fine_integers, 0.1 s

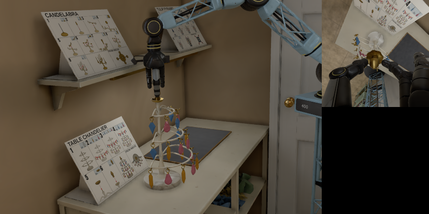R 772 -359 443, 0 1 -100, -44 -90 -1, 37, tips 0 -32 176, 30 109 169, 0 28 178, -30 110 169. Base. Camera 1505 1060 788, -45 -85 -26, -88 48 -5
77237,-35898,44311,-30512,7113,98,3663,0,-3228,17565,3034,10920,16911,0,2765,17785,-3034,10979,16886,0,0,0

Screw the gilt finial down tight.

77248,-35909,44291,-31338,614,126,3701,0,-3128,17565,3034,12120,16010,0,2820,17780,-3034,12279,15786,2,-1,4
